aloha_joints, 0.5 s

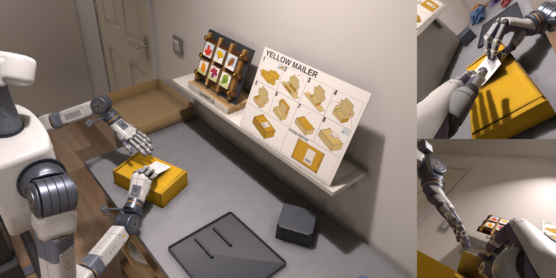R joints -14 6 -27 106 -22 24 25, 451 35 927, 76 60 -24, 21 12 97, 0, tips 15 40 123, 20 51 125, 4 51 125, -12 51 121, -28 49 110. L joints 21 48 -22 116 77 -73 -31, 461 191 924, 4 -8 -100, -39 92 -9, 30, tips 55 -104 75, 27 -144 97, 4 -153 102, -18 -145 97, -40 -123 85. Torso joints 720. Base. Camera -51 -1027 1899, 49 65 -58, 79 -61 -1
[0.367, 0.841, -0.380, 2.026, 1.351, -1.280, -0.536, 0.31, 0.055, -0.104, 0.075, 0.027, -0.144, 0.097, 0.004, -0.153, 0.102, -0.018, -0.145, 0.097, -0.040, -0.123, 0.085, -0.244, 0.113, -0.468, 1.854, -0.386, 0.420, 0.443, 0.00, 0.015, 0.040, 0.123, 0.020, 0.051, 0.125, 0.004, 0.051, 0.125, -0.012, 0.051, 0.121, -0.028, 0.049, 0.110, 0.720, 0.000, 0.000, 0.000]

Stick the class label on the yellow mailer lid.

[0.400, 0.719, -0.495, 1.958, 1.216, -1.241, -0.519, 0.31, 0.055, -0.104, 0.075, 0.027, -0.143, 0.097, 0.004, -0.153, 0.102, -0.018, -0.145, 0.097, -0.041, -0.123, 0.084, -0.244, 0.121, -0.468, 1.848, -0.396, 0.436, 0.427, 0.00, 0.015, 0.047, 0.121, 0.020, 0.045, 0.123, 0.004, 0.049, 0.124, -0.012, 0.052, 0.121, -0.028, 0.049, 0.110, 0.720, 0.000, 0.000, 0.000]
